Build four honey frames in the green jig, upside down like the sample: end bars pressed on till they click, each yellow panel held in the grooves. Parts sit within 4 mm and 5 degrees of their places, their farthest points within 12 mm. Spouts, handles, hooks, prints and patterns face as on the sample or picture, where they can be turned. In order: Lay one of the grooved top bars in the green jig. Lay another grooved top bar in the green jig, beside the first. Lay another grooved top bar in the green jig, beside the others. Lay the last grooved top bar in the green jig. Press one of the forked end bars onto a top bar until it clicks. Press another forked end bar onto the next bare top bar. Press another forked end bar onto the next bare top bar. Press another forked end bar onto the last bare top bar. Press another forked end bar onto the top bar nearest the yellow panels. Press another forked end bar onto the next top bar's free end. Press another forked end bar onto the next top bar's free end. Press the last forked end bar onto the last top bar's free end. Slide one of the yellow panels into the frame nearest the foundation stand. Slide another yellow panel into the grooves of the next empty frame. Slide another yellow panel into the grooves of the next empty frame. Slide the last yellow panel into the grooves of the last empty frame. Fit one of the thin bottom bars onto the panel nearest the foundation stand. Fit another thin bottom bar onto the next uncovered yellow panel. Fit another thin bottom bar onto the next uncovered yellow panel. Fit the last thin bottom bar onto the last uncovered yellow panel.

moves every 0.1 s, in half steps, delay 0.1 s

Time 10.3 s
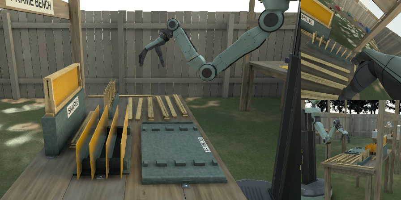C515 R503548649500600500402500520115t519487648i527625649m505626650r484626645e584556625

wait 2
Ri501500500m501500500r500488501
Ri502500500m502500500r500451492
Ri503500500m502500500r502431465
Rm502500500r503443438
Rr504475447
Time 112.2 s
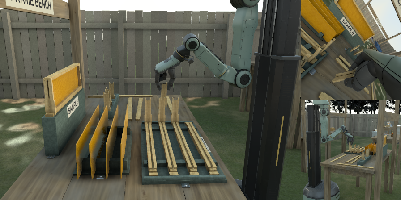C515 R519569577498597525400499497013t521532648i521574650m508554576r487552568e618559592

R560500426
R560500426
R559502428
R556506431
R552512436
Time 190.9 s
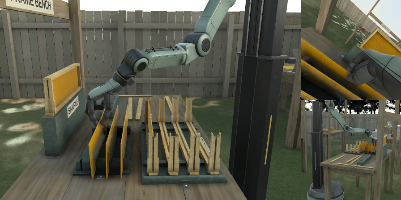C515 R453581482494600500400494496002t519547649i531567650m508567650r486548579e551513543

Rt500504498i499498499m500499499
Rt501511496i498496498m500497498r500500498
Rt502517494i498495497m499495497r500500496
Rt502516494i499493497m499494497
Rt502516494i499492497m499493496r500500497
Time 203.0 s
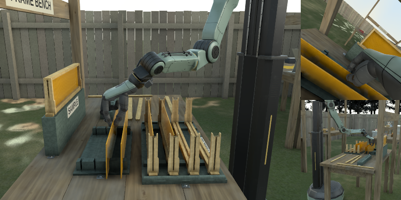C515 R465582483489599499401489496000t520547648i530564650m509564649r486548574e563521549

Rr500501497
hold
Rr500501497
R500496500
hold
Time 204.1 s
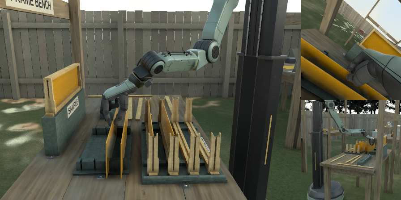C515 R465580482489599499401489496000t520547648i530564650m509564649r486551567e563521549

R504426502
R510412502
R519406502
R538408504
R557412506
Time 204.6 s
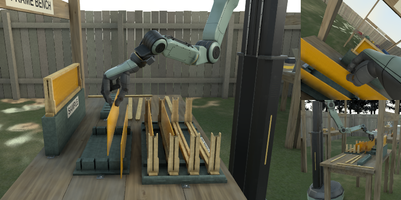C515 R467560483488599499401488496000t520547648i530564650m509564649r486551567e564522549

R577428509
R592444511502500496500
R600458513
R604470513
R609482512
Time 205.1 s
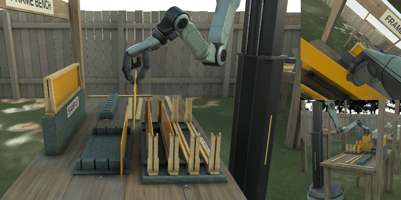C515 R489541485489599499401489496000t520547648i530564650m509564649r486551567e573526553

R609488512502500496500
R609492512
R608498514
R600506513502500496500
R584516510
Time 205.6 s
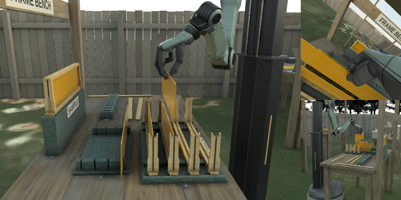C515 R519538489489599499401489496000t520547648i530564650m509564649r486551567e587531561

R552524506
R523526502
R506516501
R500504500499500497500
hold
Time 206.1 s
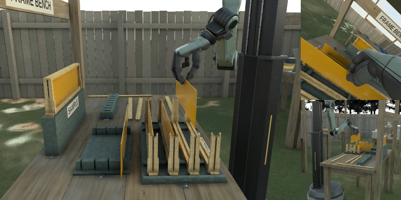C515 R532543490491600500401491496000t520547648i530564650m509564649r486551567e592532567

hold
Rr500499503
hold
Rr500499503
Rr500499502
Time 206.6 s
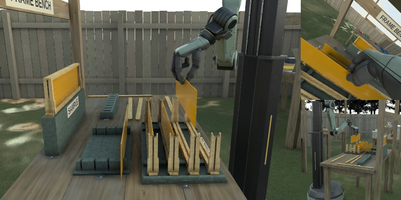C515 R532543490491600499400491496000t520547648i530564650m509564649r486550570e592532566

hold
Rr500499501
Rr500498501
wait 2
R502510496504498502500
R503520495505498503500
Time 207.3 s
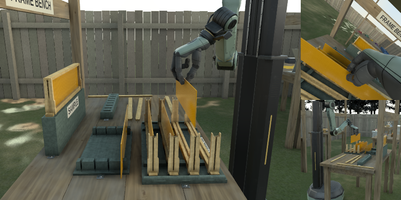C515 R532543490491600499400491496000t520547648i530564650m509564649r486547573e592532566

R502520496504500502500
R500514500
R500512500
R500512500
R500508500
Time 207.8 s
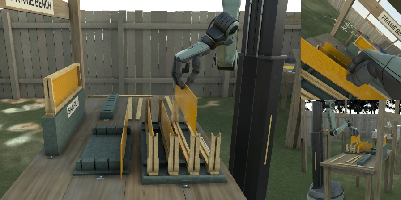C515 R532548490490600502401490495000t520547648i530564650m509564649r486547573e592532567

R500504500
R502506501497500501500
R500510504
R500506504
R499500502498500499500
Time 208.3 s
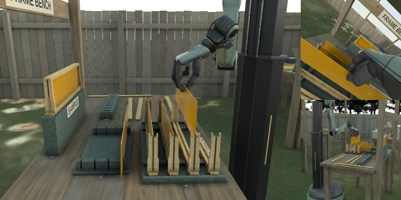C515 R532551490490599501401490495000t520547648i530564650m509564649r486547573e593533570

hold
R500500500
hold
hold
hold
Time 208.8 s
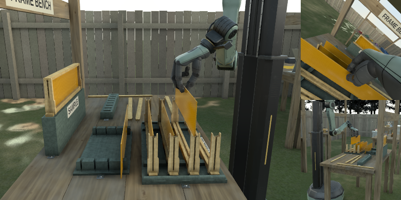C515 R532551490490600500401490495000t520547648i530564650m509564649r486547573e593533570

R502500501
hold
hold
hold
R500510500
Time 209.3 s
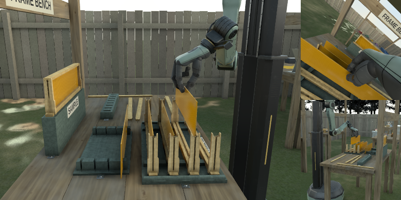C515 R532551490490600500401490495000t520547648i530564650m509564649r486547573e593533570

R500524500
R500542500
R500556500
R500562500
R500562500
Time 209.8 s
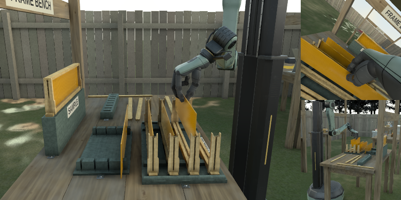C515 R532561490490600500401490495000t520547648i530564650m509564649r486547573e594533573

R500558500
R499552502
R500538500
R500524500
R500516500
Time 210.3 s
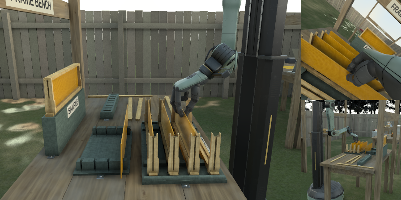C515 R532575490490600500401490495000t520547648i530564650m509564649r486547573e595533576

R500514500
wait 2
Rt501511497i499495498m499495498r500499501
R499502502t500504499i500498499m500498499
Rt500499500i500501500m500501500r500501500
R502500501r500501499
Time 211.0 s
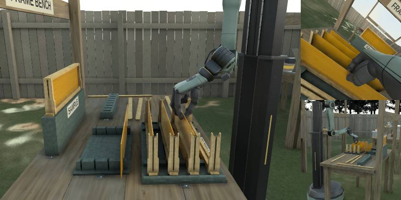C515 R532577490490599500401490495000t520546648i531565650m509565650r486546573e595533577

R502488501t500499500i500501500m500501500
R500472500i500501500m500501500
R494452499t500498500i500503500m500503500
R486440498t500493500i500507500m500508500r500500502
R462452496t500492500i500509500m500509500r500500505
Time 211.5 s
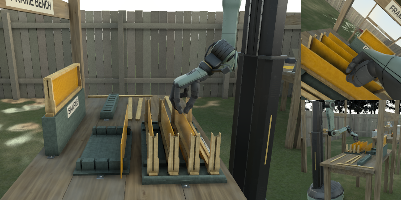C515 R531570490490600500401490495005t519544648i531568650m509568650r486547572e595533576

R435476492m499506500r500501505
R413496489r500501504
R398508486501502503500r500501503
R392512486
R392512486
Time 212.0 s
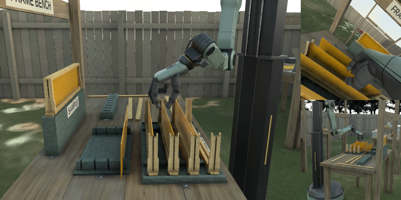C515 R509566487490600501401490496020t519537648i531576650m508575650r486548579e588532567

R392510486
R394512487497500503500
R404518489
R421526490
R451528493
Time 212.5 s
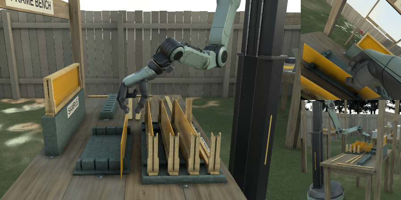C515 R481570484490599500401490496020t519537648i531576650m508575650r486549580e574527555

R479524497
R496516500
hold
hold
hold
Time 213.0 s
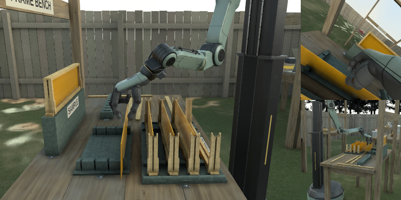C515 R476574483489599499401489496020t519537648i531576650m508575650r486549580e570525553

R501508498t500501500i500499500m500499500
R503516499t500504500i500496500m500495500
R503524499i500496500
R501530498t500504500i500495500m500495500
R501524498t500503500i500495500m500495500
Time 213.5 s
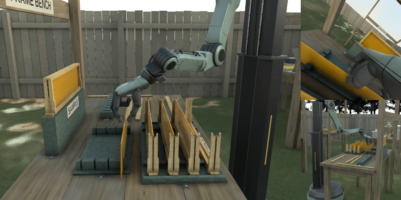C515 R476579483489599499401489496013t520540648i531572650m508571650r486549580e570525553

R500514500t500503500i500495500m500495500
R500506500t500503500i500495500m500495500
Rt500503500i500495500m500495500
Rt500504500i500495500
Rt499500500i500499500m500499500
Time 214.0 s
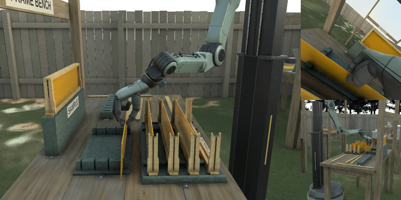C515 R476581483489599499401489496001t520544649i531564650m508564650r486549580e570525553

Rt500505498i499498499m500497498r500500499
Rt501511496i498496498m499495497r500500496
Rt502515495i498494497m499493496
Rr500500496
Ri499494498m500493497r500500497
R500488500r500500497
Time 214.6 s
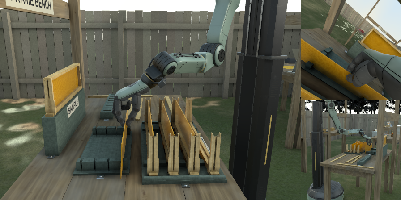C515 R476582483489599499401489496000t520546648i530563649m508563650r486549575e570525553

R500472500r500501497
R502448501r500501497
R504428502
R508416502t501513496m499492496r500501497
R514412502
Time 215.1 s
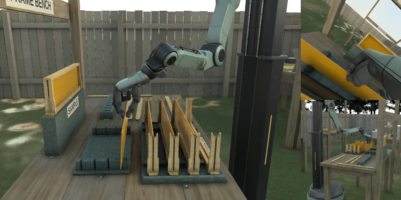C515 R477571483489599499401489496000t520546648i530563650m509563650r486550571e571525553

R525414503
R540418505m499493496r500501498
R558426507
R574436507
R585452511
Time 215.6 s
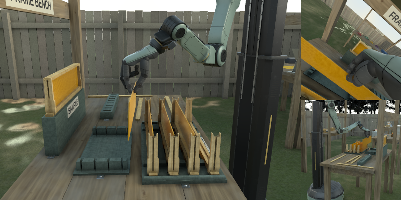C515 R486548484488599499401488496000t520546648i530563650m508563650r486551567e573526553

R593468512502500496500
R601480511
R604490513
R606496513
R609496512502500496500
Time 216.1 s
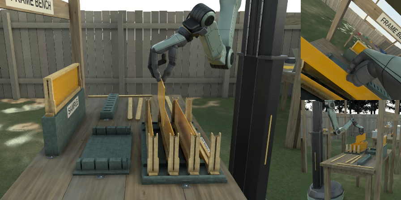C515 R512540487489599499401489496000t520546648i530563650m508563650r486551567e584530558

R609498512
R604500513
R594506510
R577514509502500496500
R548520505
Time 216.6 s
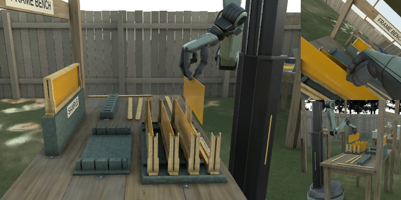C515 R541539490490599499401490496000t520546648i530563650m508563650r486551567e594532567

R521524503
R506516501
hold
hold
hold
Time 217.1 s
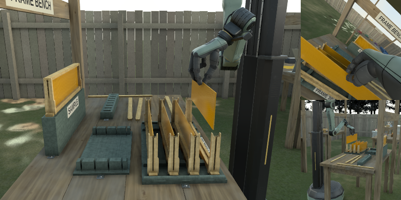C515 R548544491491600500400491496000t520546648i530563650m508563650r486551567e595533570

Rr500499503
hold
Rr500499503
Rr500499502
Rr500499502
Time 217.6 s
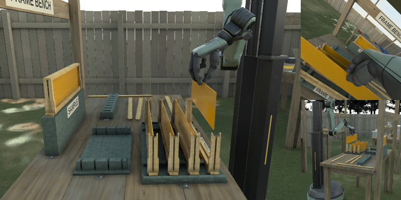C515 R548544491491600500400491496000t520546648i530563650m508563650r486550570e595533570

Rr500499502
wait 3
R498498499500498500500
R499494497
R499492497503496499500
R499492497504496500500
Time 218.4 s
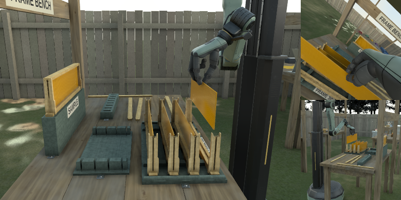C515 R548543491491600500401491495000t520546648i530563650m508563650r486549572e595533570

R499492497503496499500
R499494497503496499500
R500496500
hold
hold
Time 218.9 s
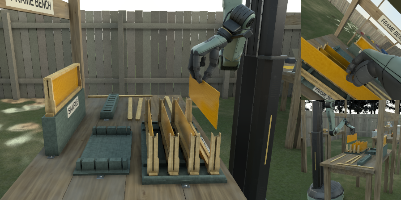C515 R547541490492600502401492491000t520546648i530563650m508563650r486549572e595532568

hold
R500506500502500501500
R500514500504500502500
R500516500
R500514500
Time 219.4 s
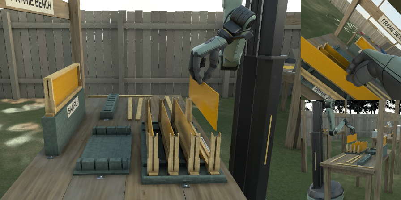C515 R547543490491600504401492491000t520546648i530563650m508563650r486549572e595533568

R500512500
R500512500
R501508498
R501504498
R500506500498500499500
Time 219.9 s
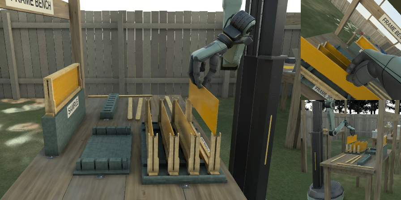C515 R548547490491600504401491491000t520546648i530563650m508563650r486549572e595533570

R500508504496500498500
R500506504
hold
hold
hold
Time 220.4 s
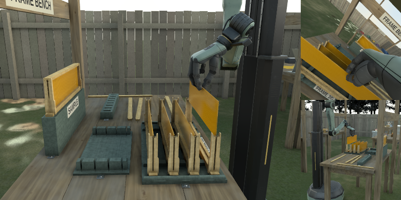C515 R548548491492600502401492491000t520546648i530563650m508563650r486549572e595533571

R500510500
R500524500
R499542502499500502500
R500556500
R500562500
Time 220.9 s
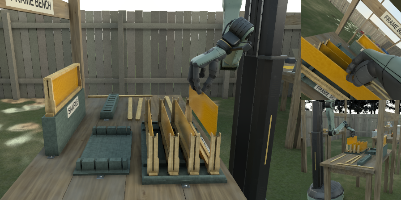C515 R547554490491600502401492491000t520546648i530563650m508563650r486549572e596533574

R500562500
R500558500
R500552500
R500538500
R500524500
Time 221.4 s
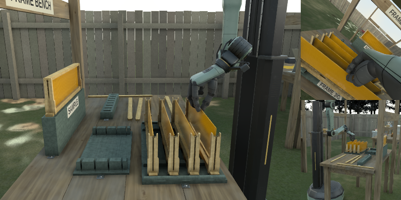C515 R547572490491600502401491491000t520546648i530563650m508563650r486549572e597534579

R500516500
R500514500
hold
hold
hold
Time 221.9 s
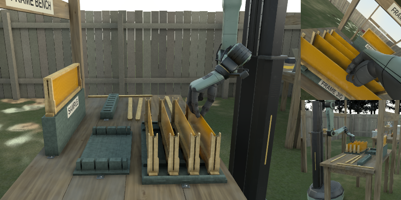C515 R547575490491600502401491491000t520546648i530563650m508562649r486549572e597534580

Rt501510497i499495498m499495497r500499501
Rt500503499i500498499m500498499r500499500
R502500501t500499500i500501500m500501500r500501500
R502498501r500501499
R500488500t500499500i500501500m500501500
R500476500i500501500m500501500
